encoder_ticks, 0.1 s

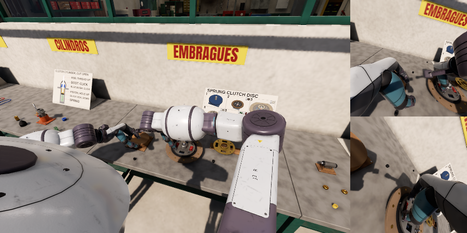R joints 128 20 -104 103 54 -99 81, 753 -11 71, -4 -42 -91, 99 -12 1, 20, tips 22 30 153, 22 87 155, 9 55 82. L joints 81 72 -54 131 49 -46 96, 667 181 121, 17 -69 -71, -97 -25 0, 26, tips 21 -26 153, 22 -91 155, 9 -55 93. Torso joints 369. Base. Camera 113 -175 704, 80 20 -57, 23 -97 -2
3507,2278,867,3216,2667,923,2971,20,22,30,153,22,87,155,9,55,82,2972,2870,1428,3540,2607,1524,3141,26,21,-26,153,22,-91,155,9,-55,93,369,0,0,2048

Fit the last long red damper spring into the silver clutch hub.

3508,2277,868,3215,2667,923,2970,21,22,29,154,22,86,155,9,55,82,2972,2870,1428,3540,2607,1524,3141,27,21,-26,153,22,-90,155,8,-54,93,369,0,0,2048
